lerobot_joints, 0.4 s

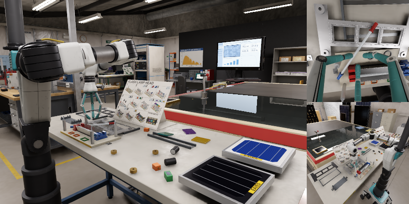R joints 99 -16 -102 79 -78 84 26, 335 253 74, -2 -10 -100, -40 -91 10, 32, tips 0 -23 199, 20 11 200, -19 11 200. Torso joints 378. Base. Camera -93 -925 374, 59 79 -18, 80 -60 -2
{"j1.pos": 99.5, "j2.pos": -15.8, "j3.pos": -101.7, "j4.pos": 78.7, "j5.pos": -78.3, "j6.pos": 83.6, "j7.pos": 25.8, "grip.pos": 18, "thumb_x.pos": 0.0, "thumb_y.pos": -22.6, "thumb_z.pos": 199.5, "index_x.pos": 19.6, "index_y.pos": 11.3, "index_z.pos": 199.8, "middle_x.pos": -19.2, "middle_y.pos": 11.1, "middle_z.pos": 199.8, "t1.pos": 377.8, "forward.pos": 0.0, "left.pos": 0.0, "turn_left.pos": 0.0}

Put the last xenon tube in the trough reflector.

{"j1.pos": 99.3, "j2.pos": -16.3, "j3.pos": -101.9, "j4.pos": 77.3, "j5.pos": -77.8, "j6.pos": 83.8, "j7.pos": 28.7, "grip.pos": 18, "thumb_x.pos": 0.0, "thumb_y.pos": -22.7, "thumb_z.pos": 199.5, "index_x.pos": 19.6, "index_y.pos": 11.4, "index_z.pos": 199.7, "middle_x.pos": -19.0, "middle_y.pos": 11.0, "middle_z.pos": 199.8, "t1.pos": 377.9, "forward.pos": 0.0, "left.pos": -0.1, "turn_left.pos": 0.0}
